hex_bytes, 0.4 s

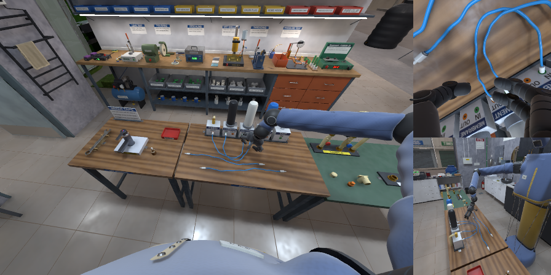R 308 767 633, 4 92 40, -72 -25 65, 41, tips 0 -32 159, 15 31 160, -15 30 160. Base. Camera 858, 0 74 68, 100 0 0

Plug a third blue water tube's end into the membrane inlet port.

8B86677878337FEB6FBBD800800800800800800800800800800800800
